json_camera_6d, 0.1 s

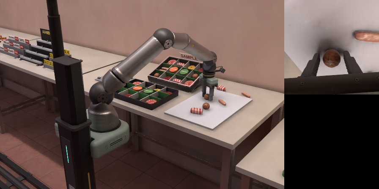R 366 12 1819, 3 92 39, 44 34 -83, 52. Base. Camera 762, -3 -92 -39
{"arm": {"position": [0.366, 0.012, 1.819], "rotation": [0.897, -0.194, 0.398, 0.442, 0.341, -0.830], "gripper": 0.052}, "base": [0.000, 0.000, 0.000]}

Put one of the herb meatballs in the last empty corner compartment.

{"arm": {"position": [0.366, 0.011, 1.819], "rotation": [0.897, -0.195, 0.397, 0.442, 0.341, -0.830], "gripper": 0.049}, "base": [0.000, 0.000, 0.000]}
